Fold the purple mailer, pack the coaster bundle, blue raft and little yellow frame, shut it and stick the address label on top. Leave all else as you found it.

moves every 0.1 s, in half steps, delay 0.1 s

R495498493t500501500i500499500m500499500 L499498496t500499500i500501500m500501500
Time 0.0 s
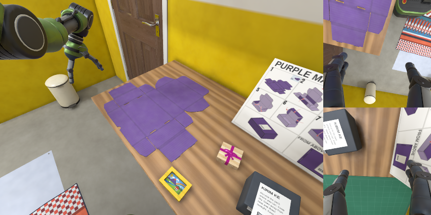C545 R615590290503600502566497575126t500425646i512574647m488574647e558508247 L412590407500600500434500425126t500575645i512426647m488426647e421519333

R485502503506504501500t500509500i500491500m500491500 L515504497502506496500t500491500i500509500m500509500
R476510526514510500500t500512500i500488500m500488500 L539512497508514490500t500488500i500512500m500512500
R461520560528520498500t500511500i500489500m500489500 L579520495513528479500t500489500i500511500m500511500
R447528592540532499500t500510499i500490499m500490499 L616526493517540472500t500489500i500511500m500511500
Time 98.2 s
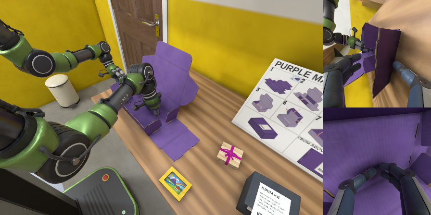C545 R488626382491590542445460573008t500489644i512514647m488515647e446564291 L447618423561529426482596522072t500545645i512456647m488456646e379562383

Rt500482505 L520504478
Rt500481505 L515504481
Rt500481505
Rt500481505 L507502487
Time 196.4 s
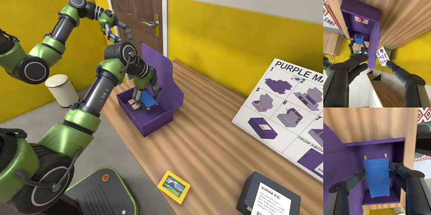C545 R487601369500600500419500441039t500472645i512528647m488529646e440566279 L459561434565556448562500578040t500529646i512472647m488472647e375564375

hold
R499532499
R499564496
R499592496
R499600496
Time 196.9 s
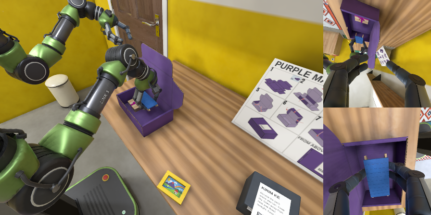C545 R487604370500600500419500441039t500472645i512528647m488529646e439566279 L459561434565556448562500578040t500529646i512472647m488472647e375564375

R499592496
R497578497
R497562497
R497550497
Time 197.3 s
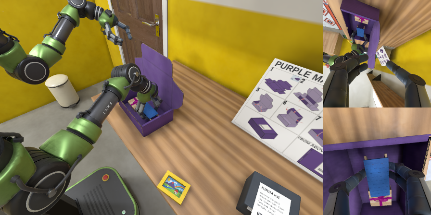C545 R487619369499600500419499441039t500472645i512528647m488529646e439566277 L459561434565556448562500578040t500529646i512472647m488472647e375564375

R499534499
hold
R499506499
hold
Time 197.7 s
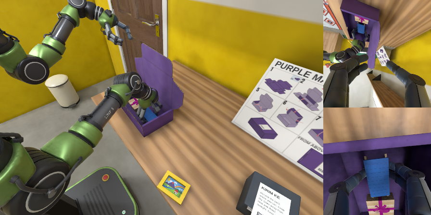C545 R487626369500600500419500441039t500472645i512528647m488529646e439566277 L459561434565556448562500578040t500529646i512472647m488472647e375564375

hold
Rt500505499i500495499m500495499
Rt500499500i500499500m500499500
Rt500498500i500502500m500502500
Rt500498500i500503500m500503500
Rt500497500i500504500m500504500
Rt500492500i500508500m500508500
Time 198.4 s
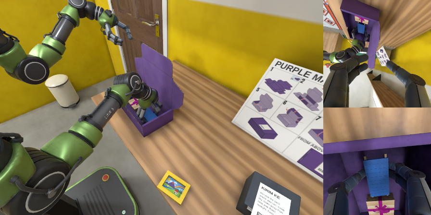C545 R487626369500600500419500441043t500469645i512530647m488530647e439566277 L459561434565556448562500578040t500529646i512472647m488472647e375564375

Rt500484500i500515500m500515500
Rt500478501i500522500m500522500
Rt500473501i500527500m500527500
Rt500477500i500524499m500524499
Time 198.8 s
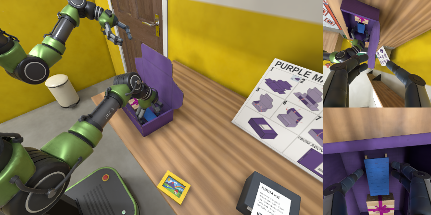C545 R487626369500600500419500441071t500456645i512543647m488543647e439566277 L459561434565556448562500578040t500529646i512472647m488472647e375564375

Rt500484499m500515499
hold
hold
Rt500499500i500501500
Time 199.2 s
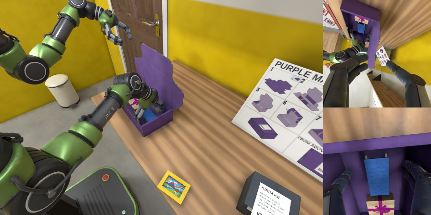C545 R487626369500600500419500441116t500433646i512566647m488566647e439566277 L459561434565556448562500578040t500529646i512472647m488472647e375564375

R497494497i500501500m500501500
R497482497
R497462497i500501500
R500442497
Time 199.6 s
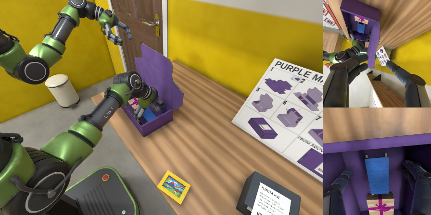C545 R487624369500600500419500441118t500432645i512567647m488567647e439566277 L459561434565556448562500578040t500529646i512472647m488472647e375564375

R500428497
R500420497
R499422493500504500500
R499424484499510501500
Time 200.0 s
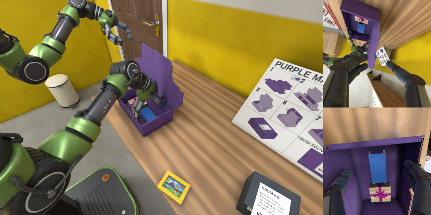C545 R487613369500600501419500441118t500432645i512567647m488567646e439566277 L459561434565556448562500578040t500529646i512472647m488472647e375564375

R504436458499524501500
R512452422500540500500
R523470387500554500500
R535486362500562500500
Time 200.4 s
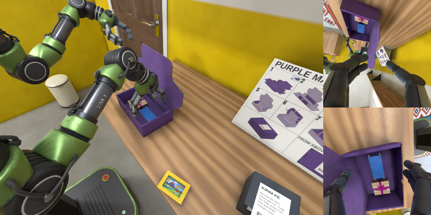C545 R489603362499600501412500453118t500432645i512567647m488567646e438566275 L459561434565556448562500578040t500529646i512472647m488472647e375564375

R545494347500566500500
R552502340499566501500
R555506337499568501500
R556510339499568501500
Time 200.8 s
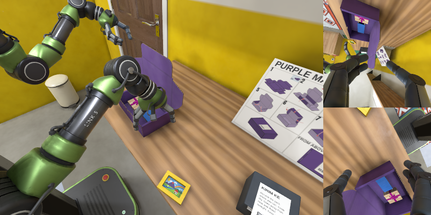C545 R496601338499600502401499488118t500432645i512567647m488567646e432565264 L459561433565556448562500578040t500529646i512472647m488472647e375564375

R558514340497568500500
R558516340496570498500
R556528347496572498500
R550544358496574498500
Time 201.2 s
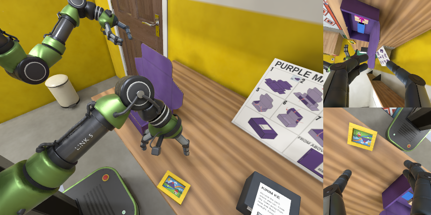C545 R505603313499600502403498526118t500432645i512567647m488567646e423564260 L459561434565556448562500578040t500529646i512472647m488472647e375564375

R538554389496562498500
R523550431496540498500
R511536468
hold
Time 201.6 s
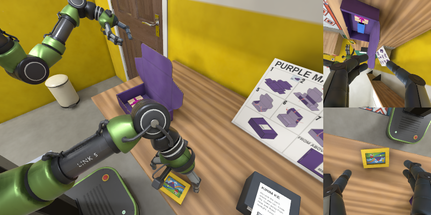C545 R511610297499600501416499555118t500432645i512567647m488567646e420564263 L459561434565556448562500578040t500529646i512472647m488472647e375564375

R500510494
hold
hold
hold
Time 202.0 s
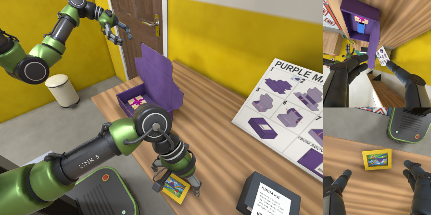C545 R512612296500600500417500556118t500432645i512567647m488567646e420564263 L459561434565556448562500578040t500529646i512472647m488472647e375564375

R499502499
hold
hold
R499502499
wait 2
R494530497
R492554494501500499500
R490572493
R494570494
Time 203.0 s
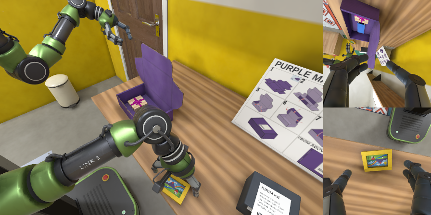C545 R511615296500600500417500556118t500432645i512567647m488567646e419564263 L459561434565556448562500578040t500529646i512472647m488472647e375564375

R497560497
R499548499
R499530499
R499516499
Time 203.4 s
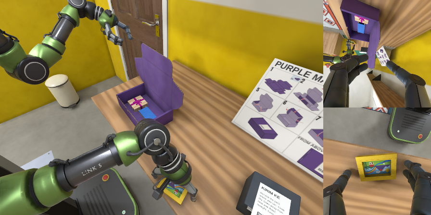C545 R511625295500600500417500556118t500432645i512567647m488567646e418564262 L459561434565556448562500578040t500529646i512472647m488472647e375564375

hold
hold
hold
Rt500504500i500496500m500495500
Rt500505500i500495500
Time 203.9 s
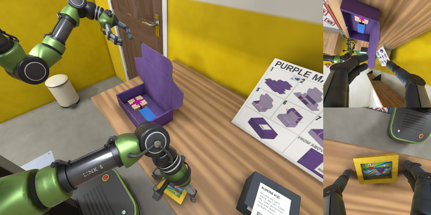C545 R511627295500600500417500556118t500432645i512567647m488567646e418564262 L459561434565556448562500578040t500529646i512472647m488472647e375564375

Rt500505500i500495500m500495500
Rt500505500i500495500m500495500
Rt500505500i500495500m500495500
Rt500505500i500495500m500495500
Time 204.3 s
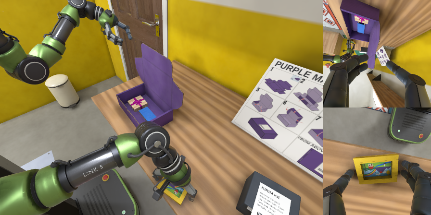C545 R511627295500600500417500556105t500438646i512561647m488560647e418564262 L459561434565556448562500578040t500529646i512472647m488472647e375564375

Rt500505500i500495500m500495500
Rt500505500i500495500m500495500
Rt500505500i500495500m500495500
Rt500505500i500495500m500495500
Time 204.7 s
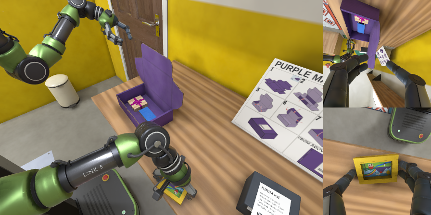C545 R511627295500600500417500556094t500444646i512555647m488554646e418564262 L459561434565556448562500578040t500529646i512472647m488472647e375564375

Rt500505500i500495500m500495500
Rt500505500i500495500m500495500
Rt500501500i500499500m500499500
Rt500505500i500496500m500496500
Rt500510501i500493501m500493501
Rt500513500i500491500m500490500
hold
Rt500512500i500489500m500489500
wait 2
R499488499
R497474500
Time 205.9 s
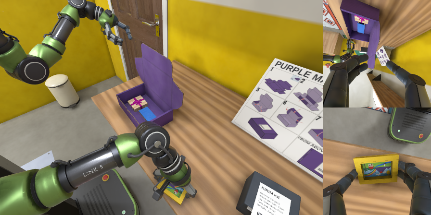C545 R511627295500600500417500556085t500449645i512551646m488551646e418564262 L459561434565556448562500578040t500529646i512472647m488472647e375564375

R496448510500492500500
R489430527501478501500
R480422563501460501500
R468426600501444501500
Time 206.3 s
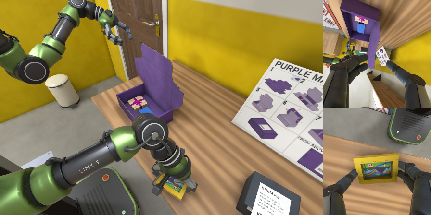C545 R510618298500600501414500550085t500449645i512551646m488551646e418563262 L459561434565556448562500578040t500529646i512472647m488472647e375564375

R459438628501434501500
R455446642501432501500
R452454647503432503500
R450460650503434503500
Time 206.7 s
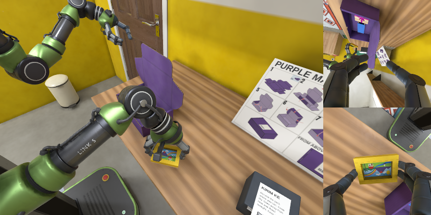C545 R504608318499600500402499517085t500449645i512551646m488551646e423564259 L459561434565556448562500578040t500529646i512472647m488472647e375564375

R448466649503436503500
R447472647503438500500
R447480647503438500500
R447488647501438499500
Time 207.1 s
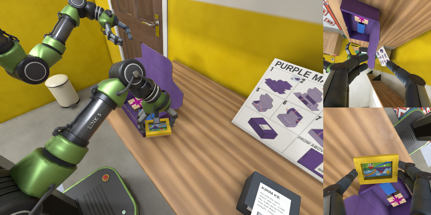C545 R496602342499600500402499482085t500449645i512551646m488551646e432566265 L459561434565556448562500578040t500529646i512472647m488472647e375564375

R447494644501440499500
R450498636501444499500
R459500611501456499500
R470502581501468499500
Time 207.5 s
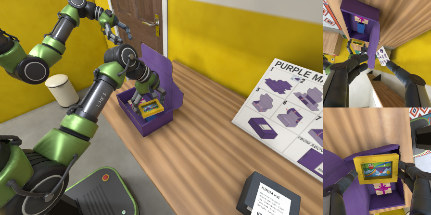C545 R488601365500600500413500451085t500449645i512551646m488551646e438566276 L459561434565556448562500578040t500529646i512472647m488472647e375564375

R480502546501480499500
hold
R496500504
hold
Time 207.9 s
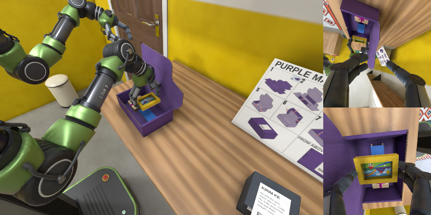C545 R485601373500600500419500441085t500449645i512551646m488551646e440565282 L459561434565556448562500578040t500529646i512472647m488472647e375564375

hold
hold
R497536497
R497570497
R497594494
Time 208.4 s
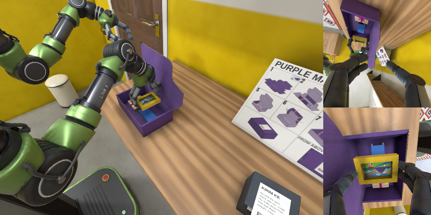C545 R485602373500600500419500441085t500449645i512551646m488551646e440565282 L459561434565556448562500578040t500529646i512472647m488472647e375564375

R499592496
R499578496
R497562497
R497540497
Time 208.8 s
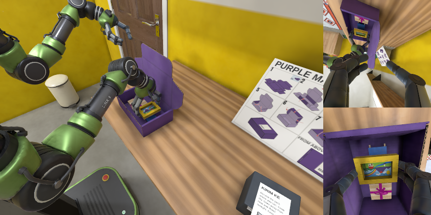C545 R485616373500600500419500441085t500449645i512551646m488551646e440566280 L459561434565556448562500578040t500529646i512472647m488472647e375564375

hold
hold
hold
hold
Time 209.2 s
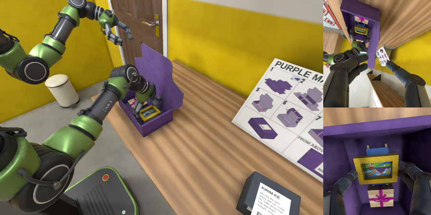C545 R485621373500600500419500441085t500449645i512551646m488551646e439566280 L459561434565556448562500578040t500529646i512472647m488472647e375564375

Rt500509500i500492500m500492500
R499502499t500503500i500497500m500497500
Rt500499500i500501500m500501500
Rt500498500i500502500m500502500
Rt500497500i500504500m500504500
Rt500496500i500504500m500504500
Rt500494500i500506500m500506500
Ri500504500m500504500
hold
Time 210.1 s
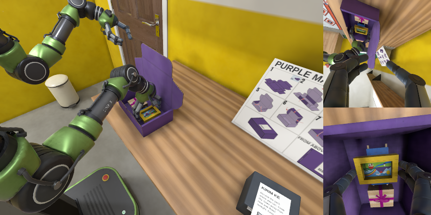C545 R485621373500600500419500441095t500443645i512556646m488556646e439566280 L459561434565556448562500578040t500529646i512472647m488472647e375564375

hold
R500498497
R500476497
R499450496
R497430497
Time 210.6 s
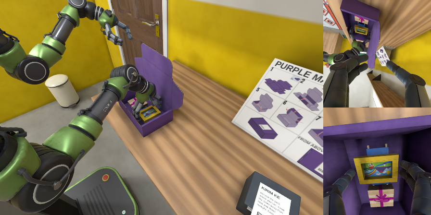C545 R485620373500600500419500441100t500441645i512558646m488558646e439566280 L459561434565556448562500578040t500529646i512472647m488472647e375564375

R497418497
R499408487
R502398473500502500500
R510396452500508500500
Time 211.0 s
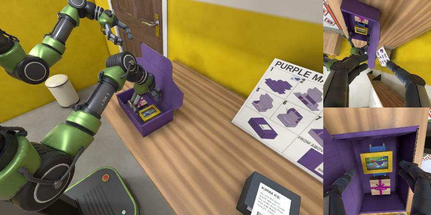C545 R485608373501600500419501441101t500441645i512558646m488558646e440566280 L459561434565556448562500578040t500529646i512472647m488472647e375564375

R519402433500516500500
R529416414499522501500
R536430408499524501500
R529456429
